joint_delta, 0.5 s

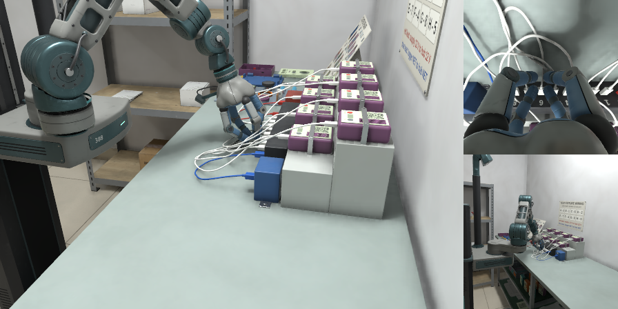R joints 44 -101 32 109 20 24 -1, 507 188 852, 39 2 -92, 62 73 28, 21, tips 0 -20 158, 20 0 157, 0 20 157, -20 0 157. Torso joints 574. Base. Camera 743 -795 1276, -26 86 -44, 96 28 -1

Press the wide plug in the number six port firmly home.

R500501510502496486504500t500500500i500500500m500500500r499500500 B500500500
